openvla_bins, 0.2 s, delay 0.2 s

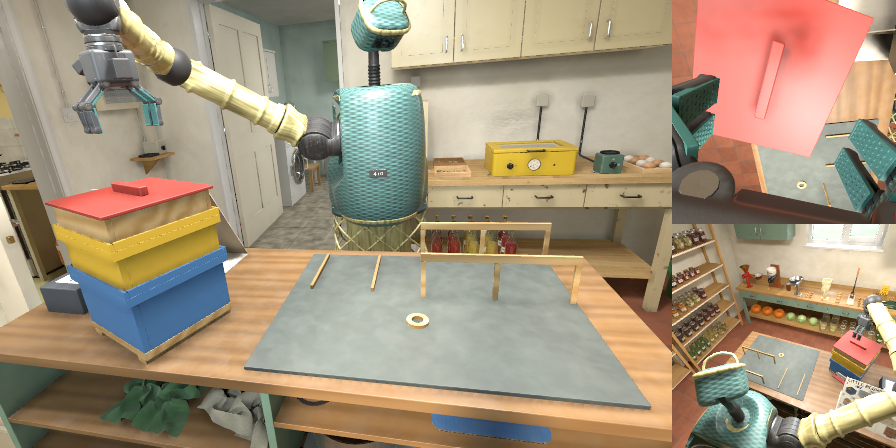R -431 -195 760, 8 94 35, 57 -32 75, 112. Base. Camera 497, -7 -94 -34

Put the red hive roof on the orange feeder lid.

139 119 139 128 128 128 255 128 128 128
